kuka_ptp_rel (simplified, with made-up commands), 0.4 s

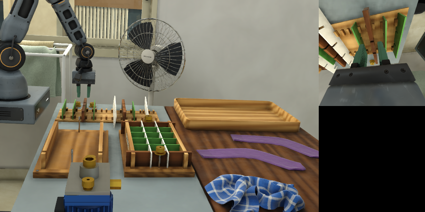R joints -24 14 138 0 28 111, 337 123 114, 0 0 -100, -100 -6 0, 30. Torso joints 502. Base. Camera 534 -1605 563, 8 96 -27, 100 -6 7

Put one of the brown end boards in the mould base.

PTP_REL {A1 -0.71, A2 1.41, A3 -0.42, A4 -0.57, A5 -0.78, A6 1.16}
